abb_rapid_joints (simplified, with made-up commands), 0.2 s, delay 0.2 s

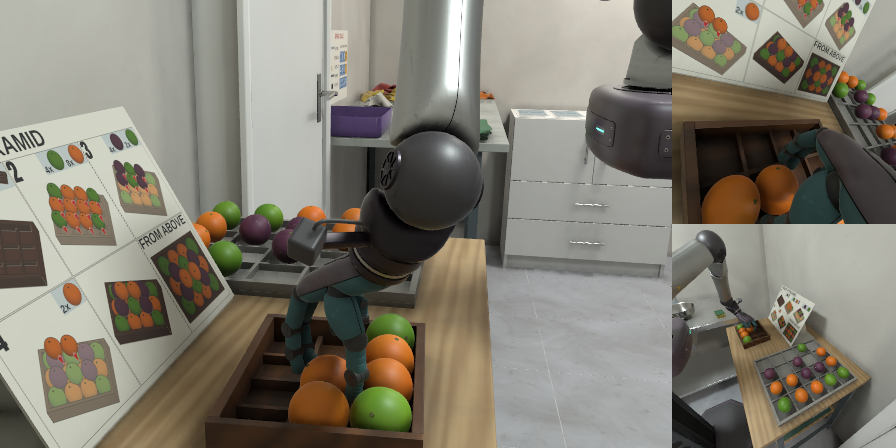R joints -33 69 31 90 99 -67 -29, 426 328 886, 0 0 -100, 75 -66 0, 60, tips 14 9 125, 24 84 126, 7 84 125, -10 42 59, -22 41 53. Torso joints 830. Base. Camera 306 929 1205, 18 -95 -27, -98 -19 1
MoveAbsJ [-32.6,68.7,31.4,89.5,98.6,-67.0,-29.2], v10, fine, tool0;
g_MoveTo 59.8;
Set_thumb [14.3,8.9,124.6];
Set_index [24.0,83.9,125.5];
Set_middle [6.9,83.6,125.1];
Set_ring [-9.9,41.7,58.7];
Set_little [-21.9,40.7,53.3];
Set_torso [830.2];
Set_base [0.0,0.0,0.0];

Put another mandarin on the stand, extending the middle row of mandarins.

MoveAbsJ [-31.9,65.8,32.1,91.1,100.1,-67.7,-30.4], v80, fine, tool0;
g_MoveTo 59.7;
Set_thumb [15.3,9.9,124.6];
Set_index [24.0,84.8,125.5];
Set_middle [6.9,84.2,125.1];
Set_ring [-9.9,41.5,63.9];
Set_little [-21.7,40.2,57.4];
Set_base [-0.1,0.1,0.0];
